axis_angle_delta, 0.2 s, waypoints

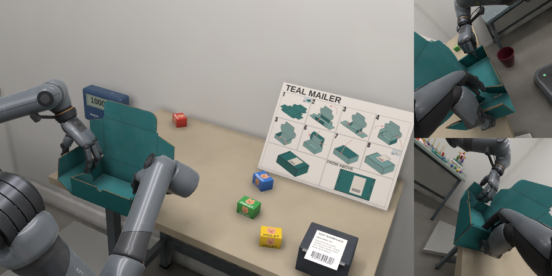R 549 -130 42, 16 30 -94, 32 88 34, 0, tips 14 40 121, 25 59 123, 6 45 63, -14 43 56. L 545 106 78, -6 16 -99, -21 96 17, 59, tips 17 -9 124, 27 -83 125, 6 -85 125, -16 -82 121. Base. Camera -275 -765 801, 78 41 -48, 49 -87 5

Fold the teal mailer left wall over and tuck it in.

right position: -0.1 0.0 -1.8; rotation: -0.21 0.98 0.01 2.1; thumb: 0.5 1.5 -0.5; index: -0.1 -1.0 -0.4; middle: 0.0 -0.1 -0.1; ring: 0.0 -0.1 0.0
left position: 0.3 0.0 -0.2; rotation: 0.44 0.90 -0.03 0.6; gripper: 3.6; thumb: 0.1 -1.7 -0.2; index: -0.1 0.8 -0.1; middle: 0.0 0.5 -0.1; ring: 0.1 0.1 0.0
base: 0.0 0.0 0.0
